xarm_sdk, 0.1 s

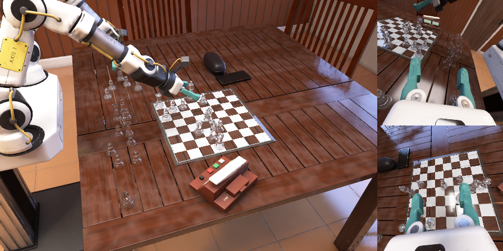R 582 -136 907, 78 11 -61, 13 -99 0, 72. L 411 151 881, 14 -96 -24, -99 -16 5, 72. Camera 318 -922 1449, 24 73 -64, 95 -31 0
right.set_servo_cartesian([581.7, -136.2, 907.0, 179.8, -52.2, 7.9])
right.set_gripper_position(848)
left.set_servo_cartesian([411.1, 151.5, 880.8, 167.7, -75.6, -69.1])
left.set_gripper_position(850)

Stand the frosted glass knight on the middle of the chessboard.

right.set_servo_cartesian([567.7, -137.7, 921.5, 179.8, -52.1, 7.9])
right.set_gripper_position(850)
left.set_servo_cartesian([411.4, 151.5, 880.7, 168.0, -75.5, -69.3])
